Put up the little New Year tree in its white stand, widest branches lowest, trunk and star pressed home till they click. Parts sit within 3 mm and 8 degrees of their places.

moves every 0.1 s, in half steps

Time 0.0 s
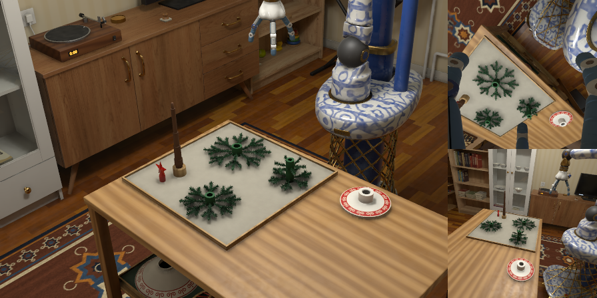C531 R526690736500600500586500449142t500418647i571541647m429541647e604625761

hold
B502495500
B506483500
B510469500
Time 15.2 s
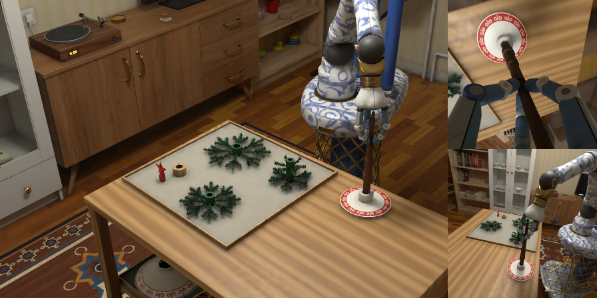C531 R587718617500595470502470405009t500487645i511506645m489506645e586635714

R496514499
R496514499
R496514499
R496514499
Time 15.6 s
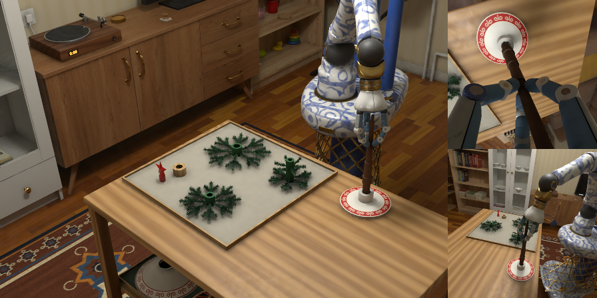C531 R587720617500595470502470405009t500487645i511506645m489506645e586636713

R498514499
R498514499
R498514499
R496514499
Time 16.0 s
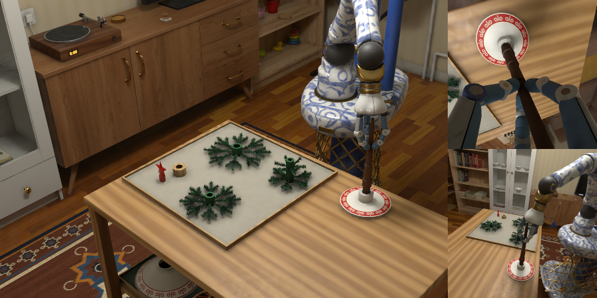C531 R587722616500595469502469405009t500487645i511506645m489506645e587636712

hold
hold
Rt500508496i488496494m512496494
hold
R496506499502500499500
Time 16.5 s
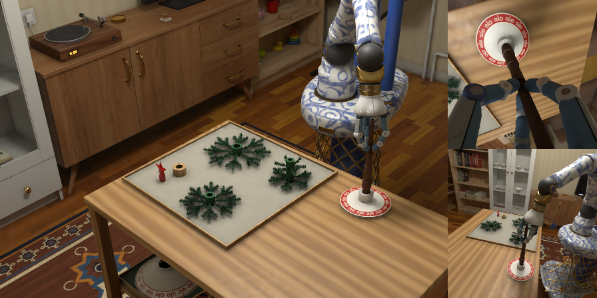C531 R587723617501595470502470405009t500487645i511507645m489506645e587636712

R496510499504500499500
R498512499510500499500
R497508497516500500500
R496504495519500501500
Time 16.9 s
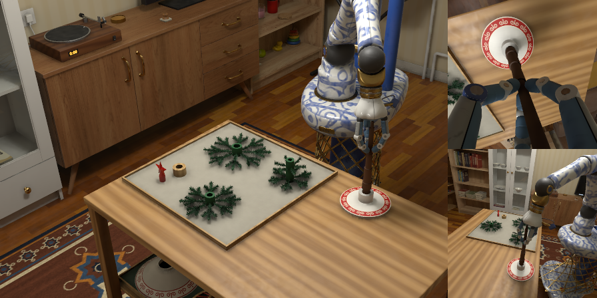C531 R587725616501598478502478402009t500487645i511507645m489506645e587638709

R496504495521500501500
R497504497518500499500
R497508497512500499500m513495493
R496512499508500500500
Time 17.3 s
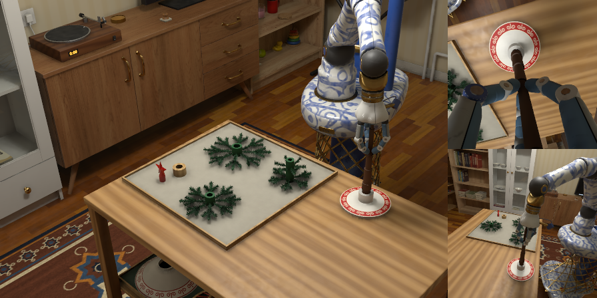C531 R587725616501599488502488401009t500488645i511507645m490506645e587643702

R496516499
R496522499
R496528499i488496494m512496494e524508496
R496532499
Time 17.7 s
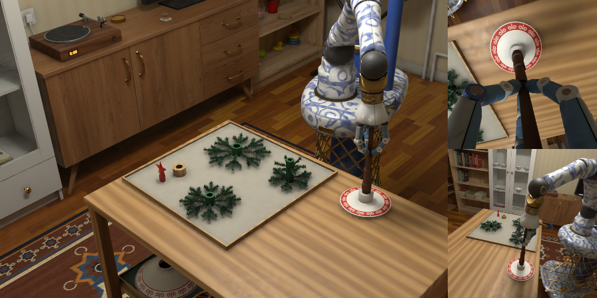C531 R587727616500599489502489401008t500489644i510508645m491508645e587644701

R498536499i489492494m510492494
R498536499
R498536499
hold
hold
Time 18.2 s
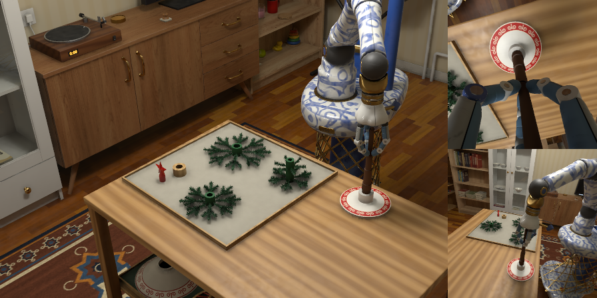C531 R587727616500599489502489401008t500489644i510508645m490507645e588644701

R496524499
R496512499
R495502497
R496494499
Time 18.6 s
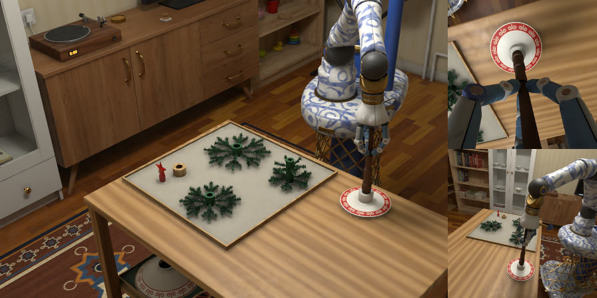C531 R587727616500599490502490401009t500488645i510508646m490507645e588644701

R496494499
hold
hold
R496502501
hold
R496500501
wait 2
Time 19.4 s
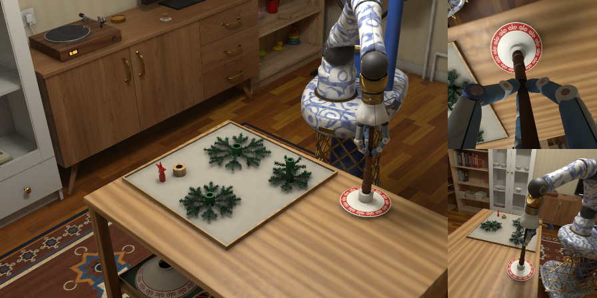C531 R587726616500599490502490401009t500488645i510507646m490507645e588644701

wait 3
Rt500508496i490494493m510495494
Rt500504498i495497497m505497497
R496496499t500499500i500499500m500499500
Ri501500500m499500500
Rt500498500i501500500m498501500
Rt500498500i501501500
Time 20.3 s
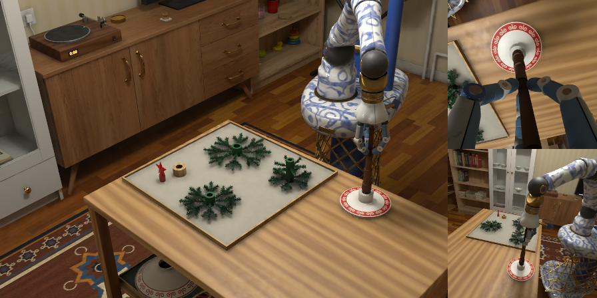C531 R587726616500599490501490401013t500486645i513509647m489507646e588644701

R498500499t500497500i502501499m497502500
R498482499t500490501i509505500m491505501
R496460501t500485501i513507500m486507501
R496438501t500482501i516508501m484509501
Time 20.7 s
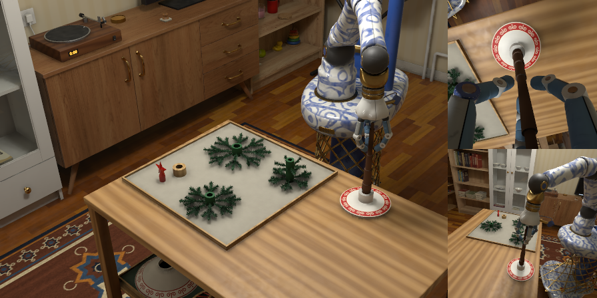C531 R587723616500599490502490401025t500479646i517511646m483510646e587643702

R496422499
R494414500i507503500m493504500
R488412503500500500500
R472420520498504501500
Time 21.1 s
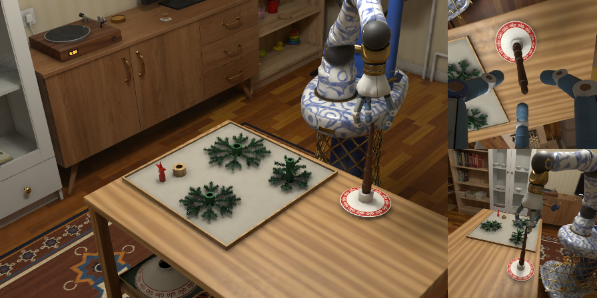C531 R586705617500599490501490401055t500464647i530518647m470518647e586641705

R452430538494508502500
R434446553492510502500
R422460563492512502500
R415484569492514502500
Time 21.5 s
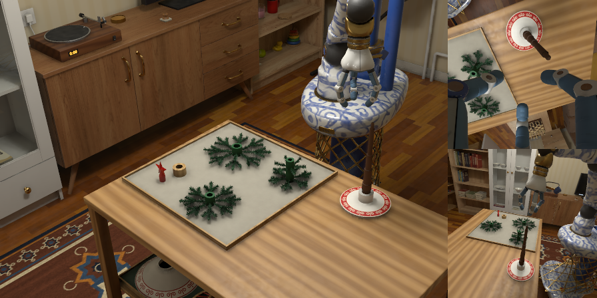C531 R574690627498599484495484401056t500464647i531518647m469518647e583633718

R414508571490516503500
R415534569490514503500
R420554563492514502500
R425564560494514502500
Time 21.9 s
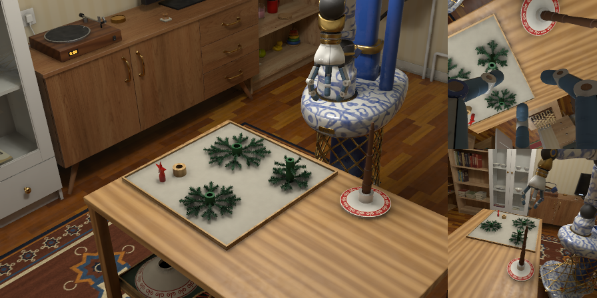C531 R557695642494597477485476404056t500464647i531518647m469518647e580627733

R426566562492512502500
R426568562493512504500
R426568562493514504500
R425568560492514502500
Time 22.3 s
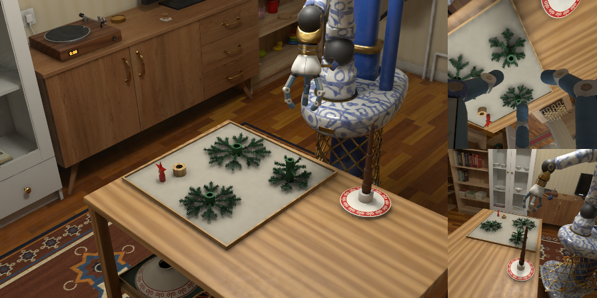C531 R542709655490595472476470408056t500464647i531518647m469518647e578626742

R425566560492512502500
R425568560494512502500
R423568560494514502500
R421572561495514504500
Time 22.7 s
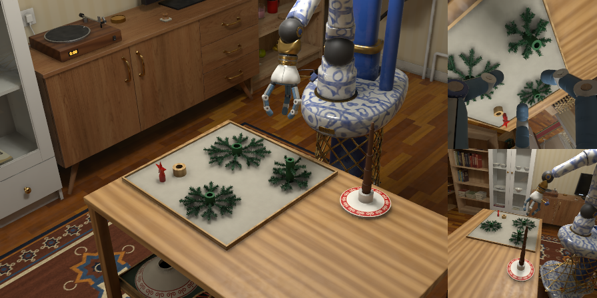C531 R527722669486593467468464412056t500464647i531518647m469518647e576626744

R421572561493512504500
R422572563492512502500
R422572563492514502500
R426570562492514502500
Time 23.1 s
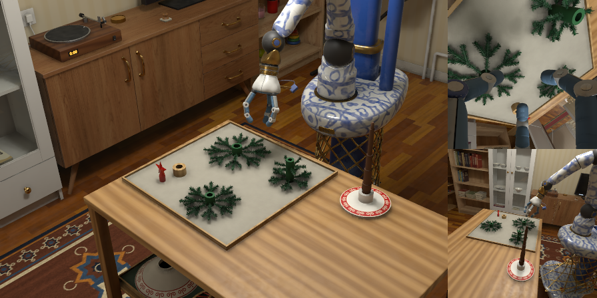C531 R512736681481591463461458418056t500464647i531518647m469518647e570627738

R426568564492512502500e469508486
R433562558493510504500
R442554547495510504500
R456540535497508503500
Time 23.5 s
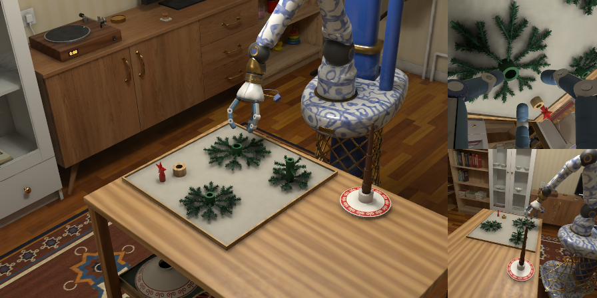C531 R499748693476588460455453424056t500464647i531518647m469518647e558631732

R467528524496504501500
R482514511498502501500
hold
hold
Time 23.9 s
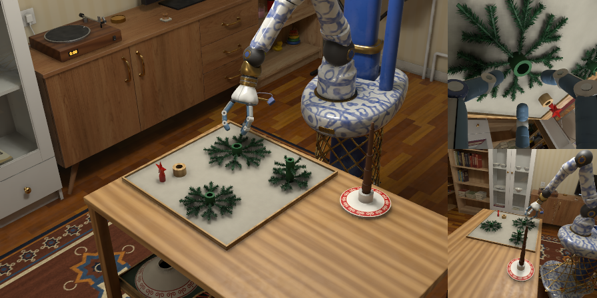C531 R495752697475588459454452425056t500464647i531518647m469518647e554633731

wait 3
R495502497
hold
R497502497
hold
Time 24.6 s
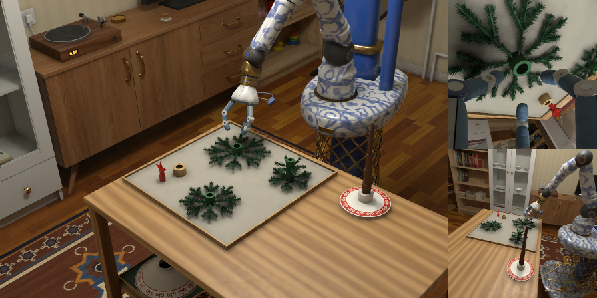C531 R495751697475588459454452425056t500464647i531518647m469518647e554633731

hold
hold
R496518493t500502500i499500500m501499500
R497534488t500504499i495497499m505497499
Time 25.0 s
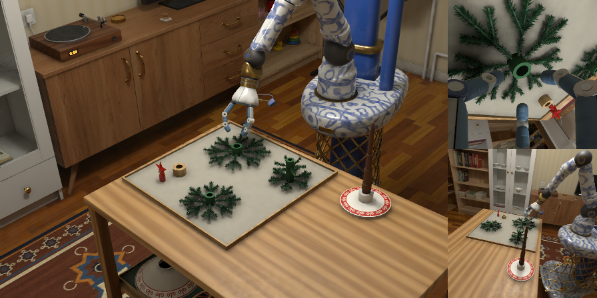C531 R495754696475588459454452425055t500465647i531518647m469518647e553634730

R496544486500498500500t500502500i498499500m502499500
R494544485t500502500i498499500m502499500
R491540488t500506499i493496498m507496498
R489536491t500501500i499499500m501499500
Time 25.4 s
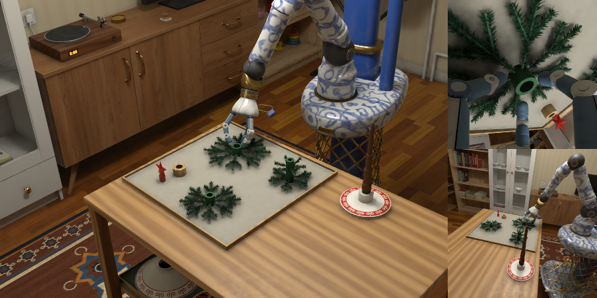C531 R495763694475588459455452425044t500470646i526515646m475515646e547638725

R492528492t500505499i494496499m506496499
R492520492t500498501i502501501m497502501
R493512496
Ri503502501
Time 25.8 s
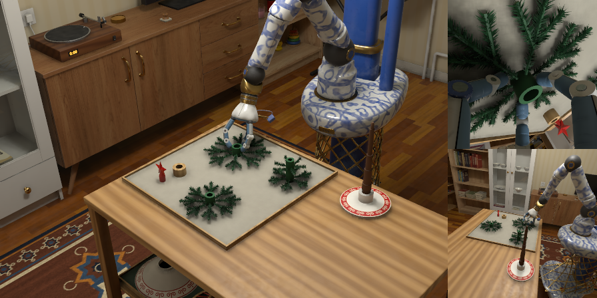C531 R494766693475588459455452425044t500470646i526515646m473515646e544641722

R493502498
Rt500497501
Rt500501501i497499500m502499500
Rt500504501i495498500m507496501
Rm508495500
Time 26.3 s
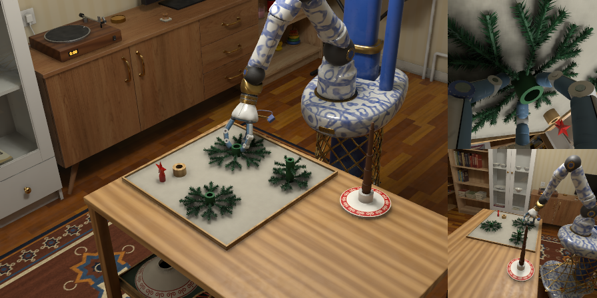C531 R494766693475588459455452425040t500473647i525515647m476514647e544641722

Rt500505500i495497500m504497500
Rt500503499i496497498m504498498
Rt500508496i489493495m510494495
Rt500513494i483490491m517491491
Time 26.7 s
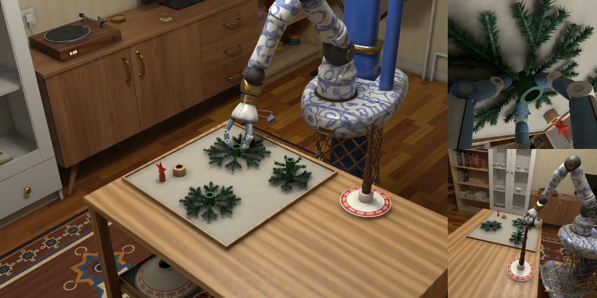C531 R494766693475588459455452425036t500475646i524513647m477512647e544641722

Rt500513494i481490491m518491491
Ri482491492
Rt500508497m517493493
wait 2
R495482497
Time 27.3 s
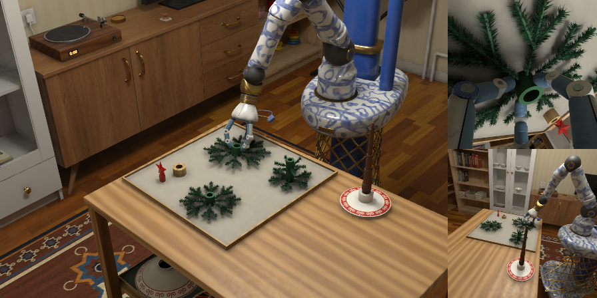C531 R494766693475588459455452425031t500481644i523511646m478510645e544641722

R497460497
R508446492
R521442484500498500500
R538440473500496500500
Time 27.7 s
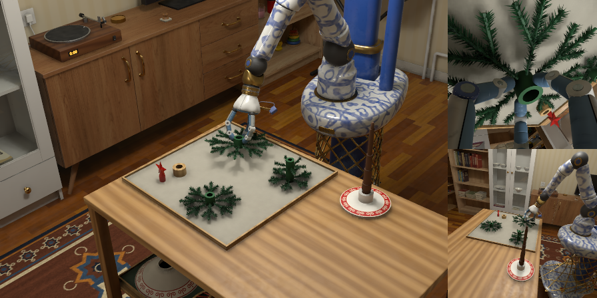C531 R496757692475588459455452425031t500480644i523511646m478510645e552635728

R554436462500494500500
R565434455501494498500
R566436455503494497500
R565438455504494499500
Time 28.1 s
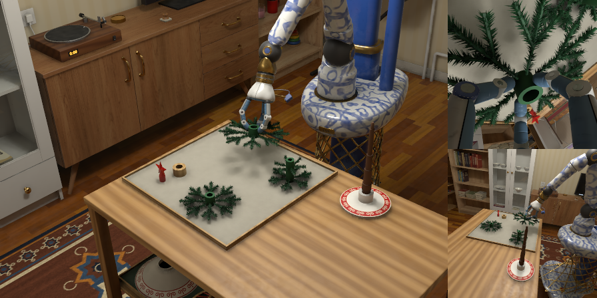C531 R510741683477588459458453422030t500480644i523511646m478510645e567628737

R565438455502494499500
R565438455501494498500
R563436456501494498500
R565432457501494498500
